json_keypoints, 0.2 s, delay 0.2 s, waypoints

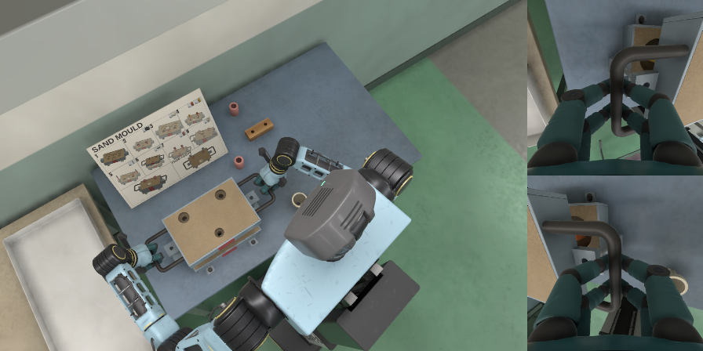R 351 -109 1008, 7 34 -94, -20 -92 -34, 0, tips 19 -4 128, 19 3 129, -19 4 129, -19 -3 129. L 435 306 1009, -8 -33 -94, -19 -92 34, 0, tips 19 6 129, 19 -2 129, -19 -3 129, -19 5 130. Base. Camera 45 209 2324, 24 -25 -94, -71 -71 0
{"right": {"points": [343.4, -149.0, 1121.1, 353.2, -99.5, 1011.8, 349.3, -117.9, 1005.0], "thumb": [18.6, -4.4, 128.0], "index": [18.6, 3.4, 129.1], "middle": [-18.6, 4.3, 129.4], "ring": [-18.6, -3.4, 129.2]}, "left": {"points": [444.7, 346.4, 1121.7, 433.4, 297.2, 1012.4, 437.3, 315.6, 1005.6], "thumb": [18.6, 5.5, 129.0], "index": [18.6, -2.2, 129.0], "middle": [-18.6, -2.6, 129.1], "ring": [-18.6, 5.4, 130.2]}, "base": [0.0, 0.0, 0.000]}

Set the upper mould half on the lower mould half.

{"right": {"points": [337.7, -149.8, 1108.7, 348.0, -100.5, 999.3, 343.9, -119.4, 992.4], "thumb": [18.6, 17.7, 114.0], "index": [18.6, -31.0, 100.3], "middle": [-18.6, -31.6, 98.7], "ring": [-18.6, 31.8, 100.5]}, "left": {"points": [444.3, 345.8, 1107.7, 433.7, 297.3, 998.0, 437.7, 315.7, 991.3], "thumb": [18.6, -17.4, 114.0], "index": [18.6, 31.2, 100.7], "middle": [-18.6, 31.2, 99.7], "ring": [-18.6, -31.3, 99.9]}, "base": [-0.2, 0.3, 0.001]}
